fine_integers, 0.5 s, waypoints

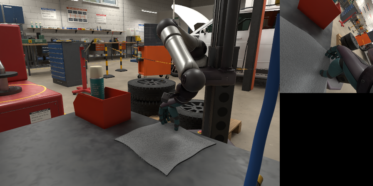R 289 452 16, -11 -9 -99, 54 -84 2, 57, tips 14 11 124, 21 83 125, 4 83 125, -13 84 122, -27 86 109. Camera 429 1182 346, -3 -97 -26, -100 3 0
28916,45181,1551,29563,8639,-1946,5715,1436,1122,12419,2081,8339,12523,403,8334,12508,-1251,8384,12170,-2750,8597,10928

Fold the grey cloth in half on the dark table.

29517,44894,1219,29209,9511,-1917,7660,1591,-109,12412,2081,9012,12524,399,9018,12508,-1254,9024,12171,-2758,9137,10826
